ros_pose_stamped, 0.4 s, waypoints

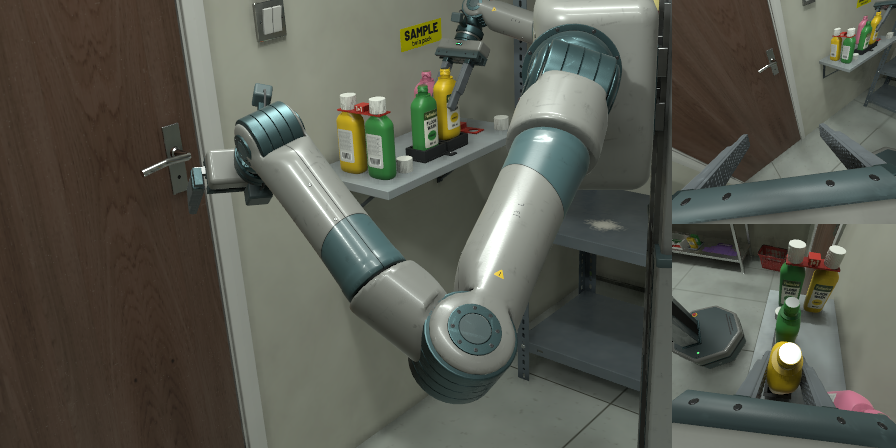R 393 -673 117, 30 54 -79, 87 -49 0, 46. L 542 309 241, 48 -66 -58, -84 -52 -11, 128. Base. Camera 53 1425 682, 27 -88 -38, -96 -26 -9
right_pose: {position: {x: 0.3928, y: -0.6726, z: 0.1174}, orientation: {x: -0.817, y: -0.475, z: -0.283, w: 0.166}}
right_gripper: {position: 0.0456}
left_pose: {position: {x: 0.5423, y: 0.3094, z: 0.2406}, orientation: {x: 0.764, y: -0.454, z: 0.423, w: 0.179}}
left_gripper: {position: 0.1280}
base: {forward: 0.0000, left: 0.0000, turn_left: 0.000}

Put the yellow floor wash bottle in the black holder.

right_pose: {position: {x: 0.3925, y: -0.6724, z: 0.1079}, orientation: {x: -0.817, y: -0.475, z: -0.282, w: 0.166}}
right_gripper: {position: 0.0354}
left_pose: {position: {x: 0.5421, y: 0.3097, z: 0.2406}, orientation: {x: 0.763, y: -0.454, z: 0.424, w: 0.179}}
base: {forward: 0.0000, left: 0.0001, turn_left: 0.000}
